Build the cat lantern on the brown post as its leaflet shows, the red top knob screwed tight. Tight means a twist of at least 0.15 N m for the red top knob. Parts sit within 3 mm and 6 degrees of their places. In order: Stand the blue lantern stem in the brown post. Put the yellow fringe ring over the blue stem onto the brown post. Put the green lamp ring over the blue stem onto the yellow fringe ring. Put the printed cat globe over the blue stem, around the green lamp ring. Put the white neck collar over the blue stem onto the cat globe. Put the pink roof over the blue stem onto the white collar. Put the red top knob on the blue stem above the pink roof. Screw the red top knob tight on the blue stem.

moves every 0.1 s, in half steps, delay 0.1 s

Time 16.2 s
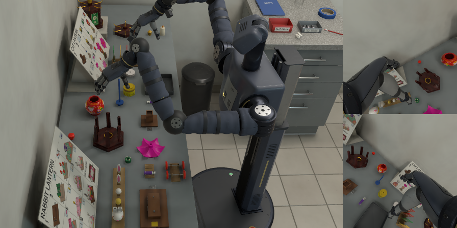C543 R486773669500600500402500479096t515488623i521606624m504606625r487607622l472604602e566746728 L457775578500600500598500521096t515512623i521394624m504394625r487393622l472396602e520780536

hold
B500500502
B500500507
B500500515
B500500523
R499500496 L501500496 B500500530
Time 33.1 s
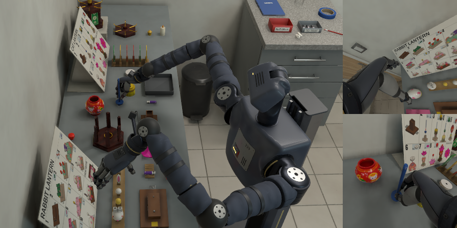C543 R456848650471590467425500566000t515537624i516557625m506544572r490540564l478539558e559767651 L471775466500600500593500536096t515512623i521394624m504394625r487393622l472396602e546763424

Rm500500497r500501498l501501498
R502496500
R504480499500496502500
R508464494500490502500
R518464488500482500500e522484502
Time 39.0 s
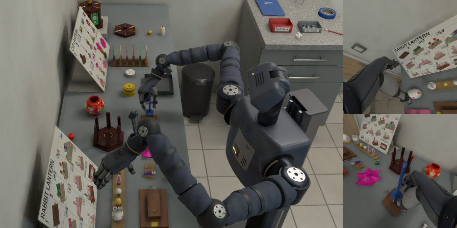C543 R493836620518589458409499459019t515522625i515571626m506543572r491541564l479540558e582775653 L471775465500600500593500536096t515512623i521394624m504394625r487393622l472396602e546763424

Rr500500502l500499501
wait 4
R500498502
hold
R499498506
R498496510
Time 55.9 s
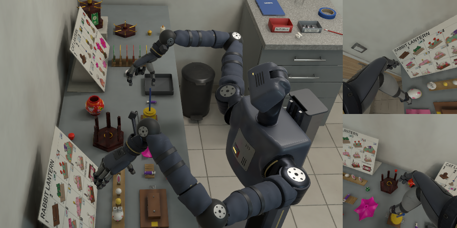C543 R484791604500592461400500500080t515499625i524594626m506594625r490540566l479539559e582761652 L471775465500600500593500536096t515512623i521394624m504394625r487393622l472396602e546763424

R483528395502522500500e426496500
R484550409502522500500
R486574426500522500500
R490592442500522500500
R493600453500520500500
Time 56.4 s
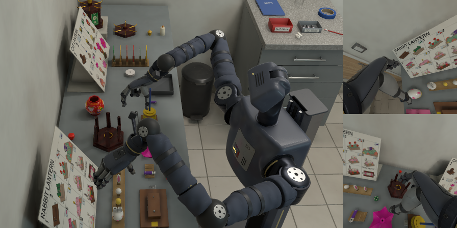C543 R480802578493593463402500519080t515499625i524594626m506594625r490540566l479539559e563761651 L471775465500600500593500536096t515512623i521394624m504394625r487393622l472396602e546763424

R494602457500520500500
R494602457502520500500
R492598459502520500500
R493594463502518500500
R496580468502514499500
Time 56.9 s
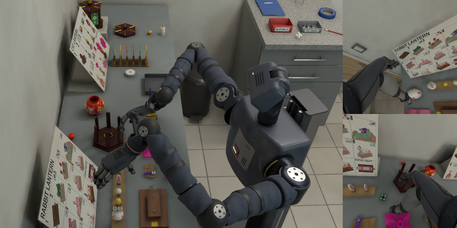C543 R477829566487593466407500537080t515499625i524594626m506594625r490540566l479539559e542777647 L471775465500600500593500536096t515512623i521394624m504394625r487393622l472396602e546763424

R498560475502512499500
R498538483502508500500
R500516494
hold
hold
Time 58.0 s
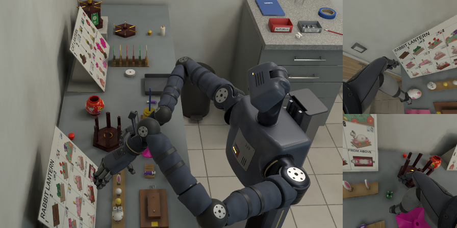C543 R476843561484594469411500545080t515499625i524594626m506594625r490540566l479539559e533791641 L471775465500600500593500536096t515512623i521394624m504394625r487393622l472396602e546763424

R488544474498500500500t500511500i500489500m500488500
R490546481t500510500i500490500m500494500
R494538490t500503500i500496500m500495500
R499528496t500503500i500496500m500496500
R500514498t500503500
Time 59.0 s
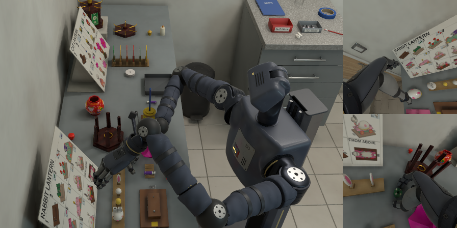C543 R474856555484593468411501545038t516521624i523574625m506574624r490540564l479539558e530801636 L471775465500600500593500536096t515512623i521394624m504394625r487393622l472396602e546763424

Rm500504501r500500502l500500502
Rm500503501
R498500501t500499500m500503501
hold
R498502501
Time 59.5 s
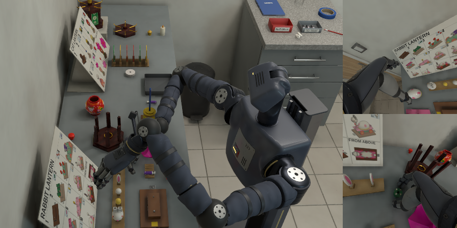C543 R474856555484593468411500545045t515517625i524577625m506576625r490540566l478539560e530801636 L471775465500600500593500536096t515512623i521394624m504394625r487393622l472396602e546763424

hold
Rm500503501
hold
Rt500506500i500495500m500496500
Rm500495500
Rt500506500i500495500m500495500
Rt500505500i500495500m500495500
Rt500505500i500495500m500495500
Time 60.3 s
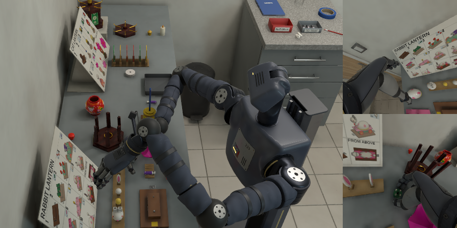C543 R473856556484593468411500545035t515523625i524572625m507573625r490540566l478539560e530801636 L471775466500600500593500536096t515512623i521394624m504394625r487393622l472396602e546763424

Rt500505500i500495500m500495500
Rt500505500i500495500m500495500
Rt500505500i500495500m500495500
Rt500505500i500494500m500495500
Rt500500499i500499500m499498500
Rt501507498i499497499m499498499l501500499
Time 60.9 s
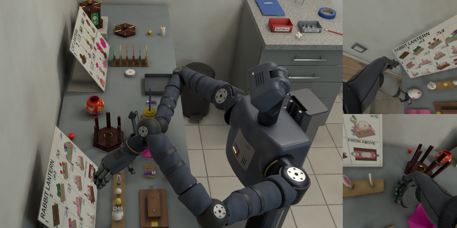C543 R473856556484593468411500545022t515528625i524565626m507566626r490540566l478539560e530801636 L471775465500600500593500536096t515512623i521394624m504394625r487393622l472396602e546763424

R500502498t501513496i499495498m499496498r500500497l501500497
Rt502517495i499492497m500494497
Rr500500497l501500497
Rt501514496m500493498r500500497l501500497
Rr500500497
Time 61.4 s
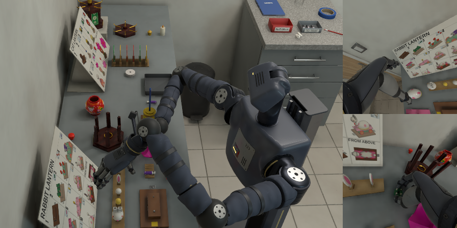C543 R473856555484593468411500545019t515530624i524564625m506566625r490540563l479539557e530801636 L471775465500600500593500536096t515512623i521394624m504394625r487393622l472396602e546763424

Rr500500497l500500498
Rr500500497l500500498
hold
Rr499501498l500501498
hold
hold
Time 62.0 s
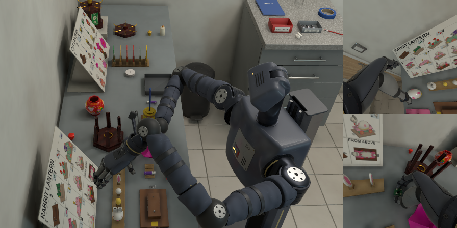C543 R473856555484593468411500545019t515530624i524564625m506566625r490540558l479540552e530801636 L471775465500600500593500536096t515512623i521394624m504394625r487393622l472396602e546763424

Rr500501499l500501499
hold
R501488502
R501468504500498500500r500502499l500501499
R503446513500492502500t501512497i499494499m500495498
R506428526500486500500t501510498i499495499m500496499
R509416537500480500500
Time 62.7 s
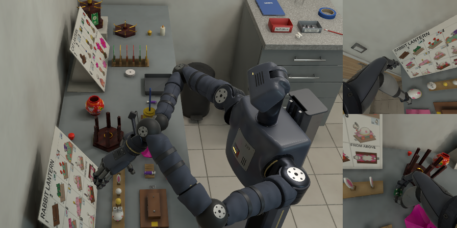C543 R474849557485593467410500543020t515530624i524564625m507566625r490542556l478542551e531797638 L471775465500600500593500536096t515512623i521394624m504394625r487393622l472396602e546763424

R511410546500474500500t501511497
R511410552500472500500m500495498
R513412555500472500500t501513496i499494498m499494498e589394533
R513416561500470500500t501514496i498493498m499493497e599404523
R515424570499470498500i498492498
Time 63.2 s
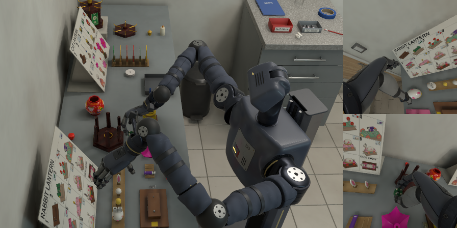C543 R477826569492594465402500521020t515530624i524564625m507566625r490543556l478542551e548770649 L471775466500600500593500536096t515512623i521394624m504394625r487393622l472396602e546763424

R519432579499470498500
R519442587500470500500
R520454594500470502500e585480499
R521466596498470500500e568520507
R522474599498470500500
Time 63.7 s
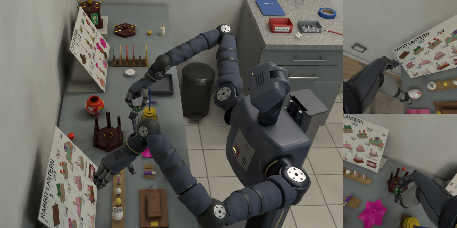C543 R482809592502594465400500494019t515530624i523564626m506566625r490543556l478542551e575752650 L471775465500600500593500536096t515512623i521394624m504394625r487393622l472396602e546763424

R524478599500470500500
R526480593500472500500
R523482586500474498500
R519486573502478499500
R512490557502482499500
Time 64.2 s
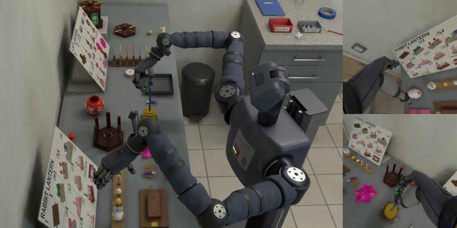C543 R489802618511593465405499469019t515530624i523564626m506566625r490543556l478542551e585762651 L471775466500600500593500536096t515512623i521394624m504394625r487393622l472396602e546763424

R508494535500488498500t500512497i499494498m500495498
R504498516t499510497i500495498
R501498502
Rm500495499
hold
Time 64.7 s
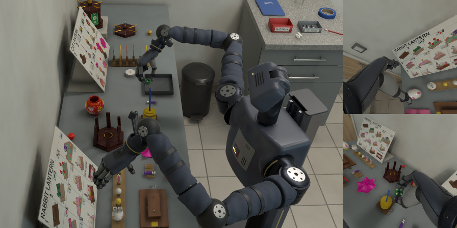C543 R491801626514593466408500460019t514530624i524563625m506566625r490543556l478542551e584764652 L471775466500600500593500536096t515512623i521394624m504394625r487393622l472396602e546763424

hold
hold
hold
Rt502509498m500494498
hold
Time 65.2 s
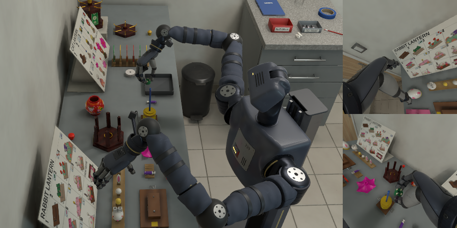C543 R491801626514593467408500460019t513531624i524563625m506567626r490543556l478542551e584763652 L471775466500600500593500536096t515512623i521394624m504394625r487393622l472396602e546763424

R500500498
hold
R502500500
hold
hold
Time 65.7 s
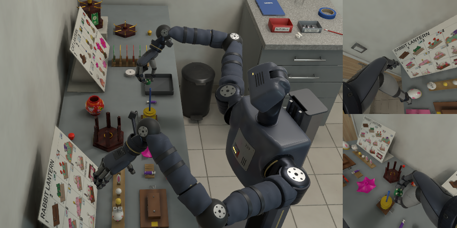C543 R491801626515593467408500460019t515530624i524563625m506566625r490543556l478542551e584763652 L471775466500600500593500536096t515512623i521394624m504394625r487393622l472396602e546763424

R512498478
R521498460498500501500
R517502465
R511510480498500500500
R504518491
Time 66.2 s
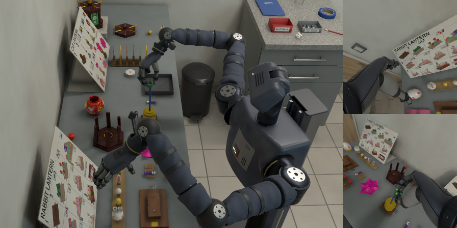C543 R494801620514593466408499460019t515530624i524563625m506566625r490543556l478542551e587763651 L471775465500600500593500536096t515512623i521394624m504394625r487393622l472396602e546763424

R500516498
R500508500
hold
hold
R500500500
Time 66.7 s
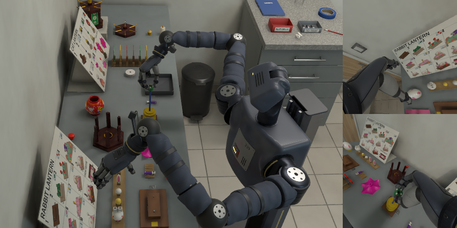C543 R494804619514593465408499460019t515530624i524563625m506566625r490543556l478542551e588763651 L471775466500600500593500536096t515512623i521394624m504394625r487393622l472396602e546763424

R500504502
R500524500
R500548500
R500570500
R500584500
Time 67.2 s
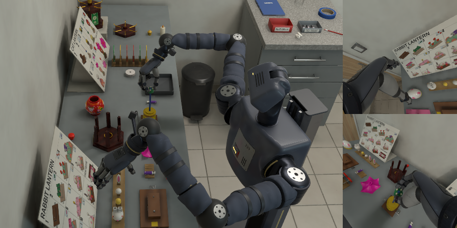C543 R494809619514593465408500460019t515530624i524563625m506566625r490543556l478542551e588764652 L471775465500600500593500536096t515512623i521394624m504394625r487393622l472396602e546763424

R500590500
R500586500
R500572500t501511497i498495499m500494497
R500554498t501513497m500493497
R502536499t501511497
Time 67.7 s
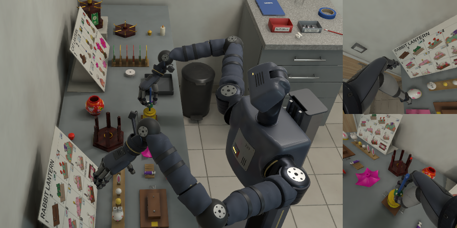C543 R494832619515593465408499460019t515530624i524563625m506566625r490543556l478542551e585768653 L471775466500600500593500536096t515512623i521394624m504394625r487393622l472396602e546763424

R502520500t500510497i499496499m500495498
R500510500
R500502500
hold
Rt501512497i499495499m500494498
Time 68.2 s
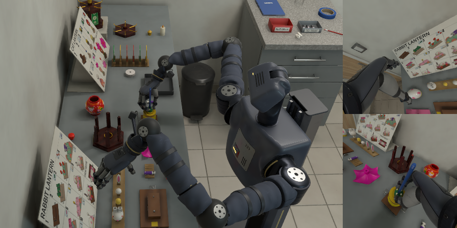C543 R494837619514593465408499460019t514530624i523563625m506566625r490543556l478542551e584769653 L471775465500600500593500536096t515512623i521394624m504394625r487393622l472396602e546763424

hold
hold
Rt500506499i500497499m500497499
Rt500499500i500500499m500499500
Rt500498500i500502500m500501500
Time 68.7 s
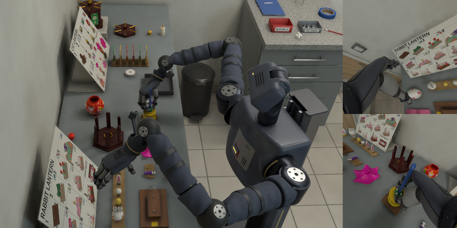C543 R494837619514593465408499460020t514530624i523563625m506566625r490543556l478542551e584769653 L471775465500600500593500536096t515512623i521394624m504394625r487393622l472396602e546763424

Rt500498500i500503500m500503500
Rt500497500i500504501m500504500
Rt500492500i500508500m500508500r500499502l500499501
Rt501484500i500516500m500515500r500497503l501498505
Rt501478500i500522500m500522500r500498506l500499504
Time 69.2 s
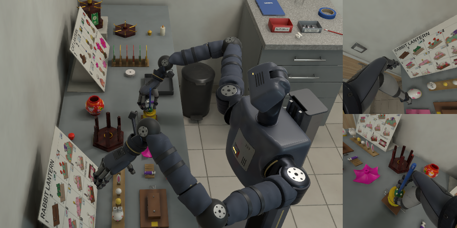C543 R494837619514593465408499460030t514525625i523569626m506571625r490542556l478542551e584769653 L471775466500600500593500536096t515512623i521394624m504394625r487393622l472396602e546763424

Rt501474500i500525500m500525500r500499504l501498504
Rt500475498i500524498m500523500l500499504
Ri500515498m500514500r500500502l501499504
Rr500500502l500500503
Rr500500502
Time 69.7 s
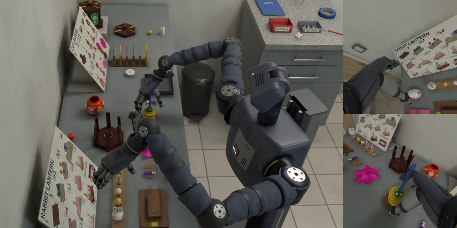C543 R494837619514593465408499460096t515490624i524604624m506605625r490540562l479539558e584769653 L471775466500600500593500536096t515512623i521394624m504394625r487393622l472396602e546763424

Rr500500502
Rr500500502
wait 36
R500498500
R500496500
R500492500
R499480504
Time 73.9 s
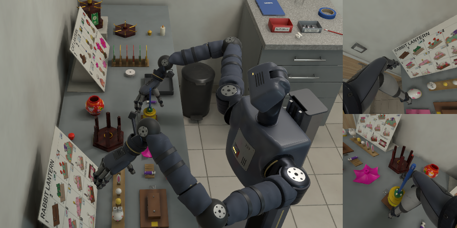C543 R494837619514593465408499460096t515488623i524606624m506606625r490540566l478539559e584769653 L471775466500600500593500536096t515512623i521394624m504394625r487393622l472396602e546763424

R497464512
R482456529
R463454548
R436458548500502500500
R412466531500506500500
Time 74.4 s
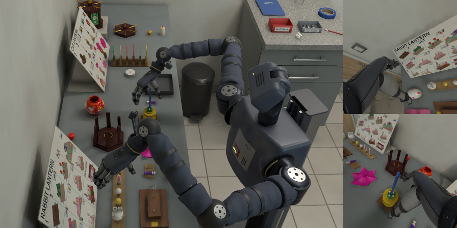C543 R490828625514593466408499460096t515488623i524606624m506606625r490540566l478539559e582769653 L471775465500600500593500536096t515512623i521394624m504394625r487393622l472396602e546763424

R397474517500508500500
R392482510502508500500
R390490509502508500500
R388496509502508500500
R390498509502508500500
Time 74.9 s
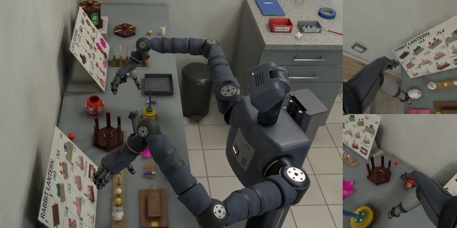C543 R463821631512593465406500466096t515488623i524606624m506606625r490540566l478539559e558773652 L471775465500600500593500536096t515512623i521394624m504394625r487393622l472396602e546763424

R390500511504508501500
R392502510504508501500
R399508507501508502500
R418516506501508502500
R445524505504506501500
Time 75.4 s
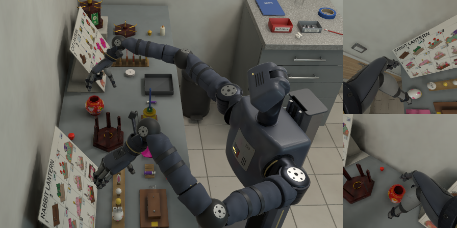C543 R434821634510593464404500473096t515488623i524606624m506606625r490540566l478539559e528781639 L471775466500600500593500536096t515512623i521394624m504394625r487393622l472396602e546763424

R470522505504504501500
R489510503
hold
hold
hold
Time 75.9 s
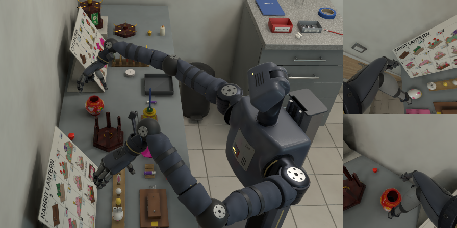C543 R426826635508593465403500476096t515488623i524606624m506606625r490540566l478539559e518782630 L471775466500600500593500536096t515512623i521394624m504394625r487393622l472396602e546763424

hold
hold
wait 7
R500504498
R502528490
R504556484
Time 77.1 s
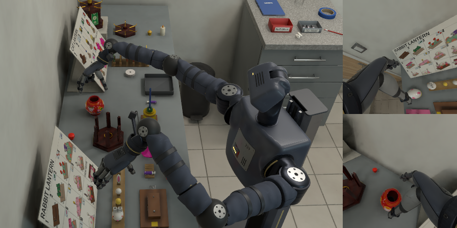C543 R426827634508594466403500476096t515488623i524606624m506606625r490540566l478539559e518783631 L471775465500600500593500536096t515512623i521394624m504394625r487393622l472396602e546763424

R503574488
R501578496
R500566498
R500546498
R500522500500502500500
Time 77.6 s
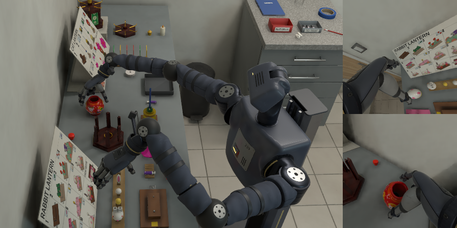C543 R427845632508593465403500476096t515488623i524606624m506606625r490540566l478539559e519790630 L471775466500600500593500536096t515512623i521394624m504394625r487393622l472396602e546763424

hold
R502500500
hold
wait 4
Rt500502501i500499501m500499500
Rt500510502i500491502m500495500
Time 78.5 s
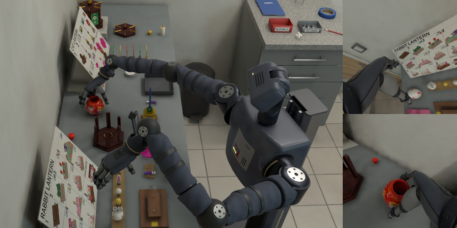C543 R427847632508593465403500477096t515488623i524606624m506606625r490540566l478539559e519791630 L471775465500600500593500536096t515512623i521394624m504394625r487393622l472396602e546763424

Ri500491501
Rt500506501m500495500
Rt500499500m500495500
Rt500497500i500501500m500495500
Rt500497500m500495500
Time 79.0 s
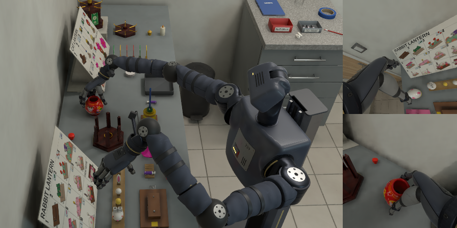C543 R427847632508593465403500477089t515495624i524598625m506600625r490540566l478539559e519791630 L471775466500600500593500536096t515512623i521394624m504394625r487393622l472396602e546763424

Rm500495500
Rm500495500
Rm500495500
Rm500495500
Rm500495500
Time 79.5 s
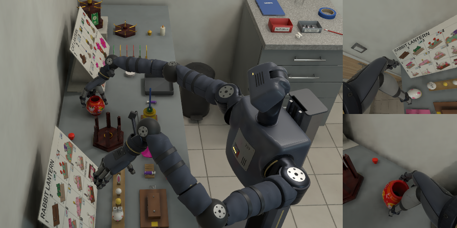C543 R427847632508593465403500477089t515491624i524599625m506592625r490540566l478539559e519791630 L471775466500600500593500536096t515512623i521394624m504394625r487393622l472396602e546763424

Rt500507502i500496501m500498500
Rt500516503i500492501m500496499r500501498l501500498
Rt501523504i499489502m500492499r500500497
R502486499i499491501m500489499l501500497e504486507
R506468500500498500500t500518502m500486499r500500497
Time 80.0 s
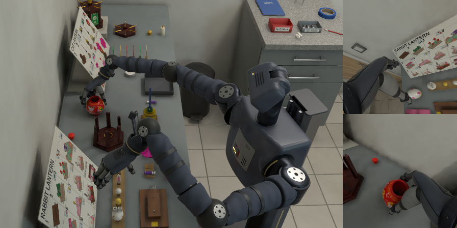C543 R427847632508593465403500477082t515496625i524594626m506592625r490541564l479539558e519791630 L471775465500600500593500536096t515512623i521394624m504394625r487393622l472396602e546763424

R522452502t499517502r500500497l501500498
R545442501500496500500l500500498
R563438504500496500500r500500497l500500498
R574436502498494500500
R578434501498494500500t499518502i500494501m501488499r499501497l500501498
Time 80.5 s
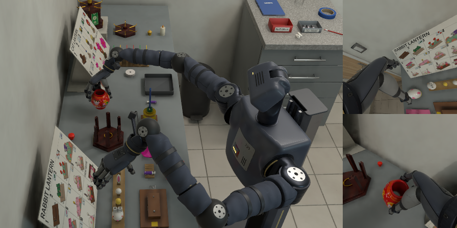C543 R435834632509594466403500474081t515496625i523593626m505591625r491540560l479539554e530783640 L471775466500600500593500536096t515512623i521394624m504394625r487393622l472396602e546763424

R578434501498494500500
R580434502498492500500e575468531
R580434502499492498500r500501499l500501499e572476525
R580434502500492498500
R578434503500494500500
